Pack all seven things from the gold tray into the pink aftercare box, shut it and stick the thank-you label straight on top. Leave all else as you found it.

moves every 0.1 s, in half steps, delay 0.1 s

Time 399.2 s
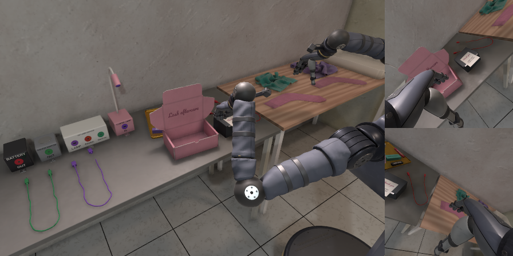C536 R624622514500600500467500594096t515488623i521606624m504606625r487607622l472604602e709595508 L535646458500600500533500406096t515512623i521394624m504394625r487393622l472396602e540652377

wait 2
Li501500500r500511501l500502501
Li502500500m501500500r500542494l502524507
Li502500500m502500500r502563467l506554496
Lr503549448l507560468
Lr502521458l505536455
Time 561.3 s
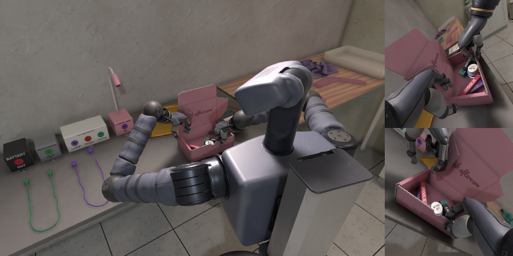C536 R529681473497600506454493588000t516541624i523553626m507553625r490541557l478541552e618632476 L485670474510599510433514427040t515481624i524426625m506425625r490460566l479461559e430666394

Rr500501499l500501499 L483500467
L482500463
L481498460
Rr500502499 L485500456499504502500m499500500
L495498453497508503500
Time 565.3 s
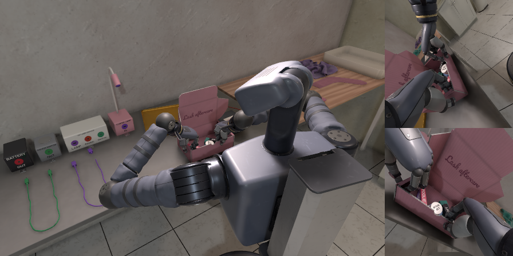C536 R529681473497600506454493588000t515541624i523553626m507553625r490543556l478542551e618632476 L492680461491599515414500449010t515465625i524441626m506439626r490460566l478461559e430668389

Lt500495499i500502499m500500499
Lt500498499i500503499m500502499
Lt500492497i499507498m500505498r500500499
Ri497487494m498486492 Lt501485495i498511497m499510497r500500497l501499498
Lt502480492i497513495m499511495
Lr500500497l501499497
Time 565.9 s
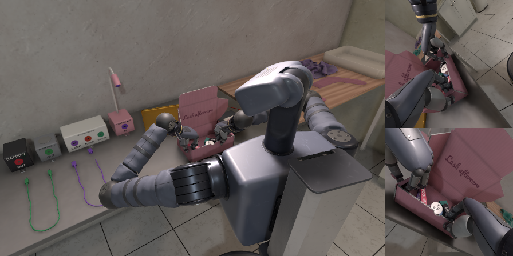C536 R529681473497600506454493588000t515541624i523553626m505553625r490543556l478542551e618632476 L493680461491599515414500449005t515462624i524443626m506441626r490459564l479461558e430668390

R497498501m500487493 L494500500r500500497
R491498501 L489500500l500500498
R483498500500502500500 L480498501500502500500r500500497l500500498
R477500499 L471498502
R470500499500502500500 L465500501r500500497l500499498
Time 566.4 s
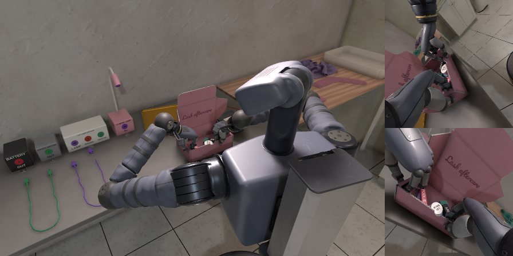C536 R526680473497600506454493589000t515541624i523553625m504553625r490543556l478542551e615632476 L490680461492598515414500449004t515462624i524443626m506441625r491460560l479460554e428667388

R466500500 L463500501499502502500
R465498501500502500500 L461500500r499499498l500499498
R465498501500504500500 L461500502500502500500
R468500500 L465500501
R472500500 L470498501t502482493i497513495r500499499l500499499
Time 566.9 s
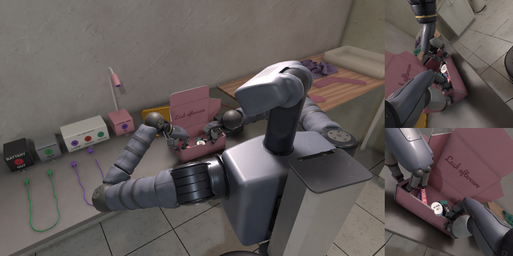C536 R517681473497600506456493590000t515541624i523553625m504553625r490543556l478542551e604633477 L480680462492599515413500451004t515461624i524443626m506441625r490459557l478459552e426665383

R481498499e477490499 L478498500
R489498500e489494500 L485500501499502502500
Re494496500 Lr500499499
L496500500500500500500
R502500501 L498500499
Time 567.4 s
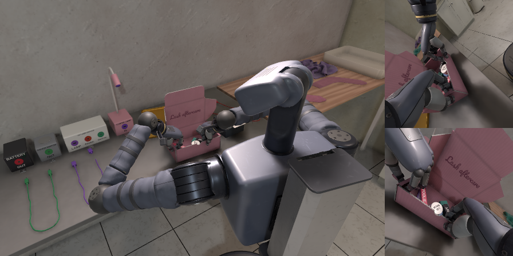C536 R513681473497600506456493590000t515541624i523553625m504553625r490543556l478542551e601632477 L476680462492599515412500452004t515461624i524443626m506441625r490458556l478458551e425665382

hold
Rt502520492i499489496m501490495
R502498501t501507498i500496499m501497499
R502496501t500499500i499501500m500501500
R502494501t500498500i499502500m499502500
R502492501t499498499i500503499m499503499
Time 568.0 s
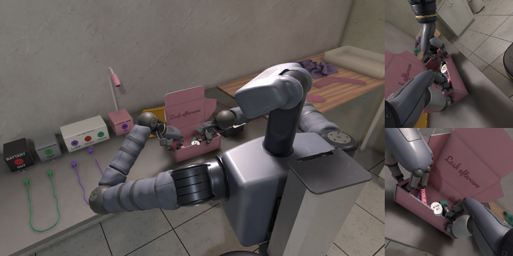C536 R513680473497600506456493590001t515538624i523555626m505555626r490543556l478542551e601632477 L476680462492599515412500452004t515462624i524443626m506441625r490457556l478458551e425664382

R501482498t499497500i499504500m499504500
R500474500t500495500i500506500m500505500r500498504l500498503
R497466503503492503500m501504500l500499503
R495464509509484505500m502503500r500498507l501498505
R492474514513476510500i501501500r500499504l500499503
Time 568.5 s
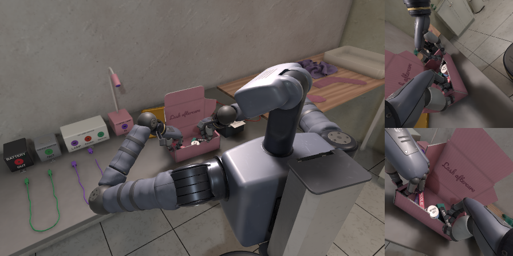C536 R512673474494599509452489587013t515533624i523561626m505561625r490541560l478540554e603629477 L476680462492599515413500452005t515462624i524443626m506442625r490457556l478458551e425664382

R491490518515470512500t500499500r500500504
R493500519516468513500r500500502l500500502
R493500519516468513500r500500502e542506497
R491500518516468513500r500500502 Le500500500
R489502517516468513500l501500502
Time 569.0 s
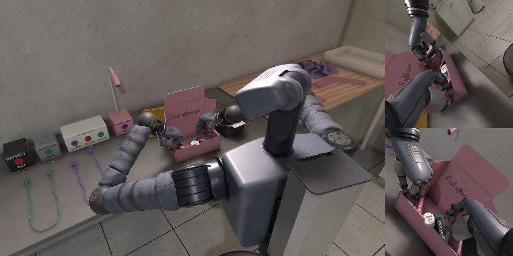C536 R509672479479596520431471567014t515532624i524561626m506562625r490541565l478540558e614630477 L476680462492599515413500452004t515462624i524443626m506442625r490457556l478458551e425665382

R492506516516468513500r500499501
R493512517515468512500
R491510518516468513500l500499501
R490512515516468513500
R490514513516468513500
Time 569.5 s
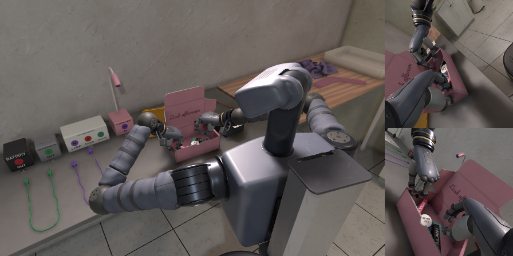C536 R505674484462589525419455538014t515532624i524561626m506562625r490540566l479539560e624636475 L476680462492599515413500452005t515462624i524443626m506442625r490457556l478458551e425664382

R492516514515468512500
R492516514515468512500
R492516516516470513500
R490516515516470513500
R490514513515470512500
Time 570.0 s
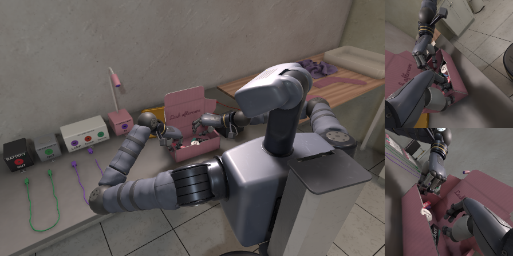C536 R502678488445580524418442507014t515532624i524561626m506562625r490540566l479539560e627640473 L476680462492599515413500452005t515462624i524443626m506442625r490457556l478458551e425664382

R494510510512476509500
R495508507507484505500
R497502503503492503500
hold
hold
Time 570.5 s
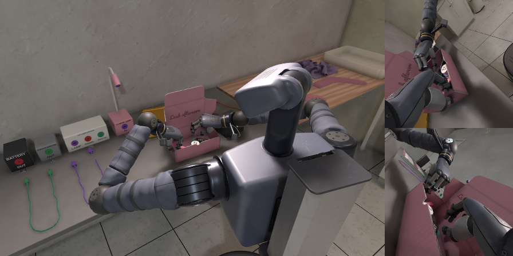C536 R501679490439576522421439493014t515532624i524561626m506562625r490540566l479539560e627640473 L476680462492599515413500452005t515462624i524443626m506442625r490457556l478458551e425664382

hold
hold
R500506500t500504500i500495500m500495500 Le501488496
R500512500
R501516498t500504500i500494500m500495500
R501522498t500504500i500494500m500495500
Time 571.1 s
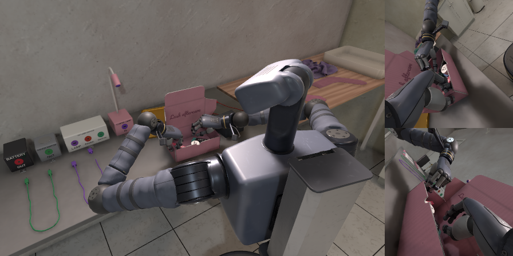C536 R501682489439576521421439493005t515536624i524557626m506557625r490540566l479539560e626642473 L476680462492599515413500452004t515462624i524443626m506442625r490457556l478458551e425663381

R501520503t500504500i500494500m500495500
R502518501t500504500m500495499
R500514500t500504500
R499510497t500502499i499497499
R500506500t501510496i498493497m500495497r500501498l500501498
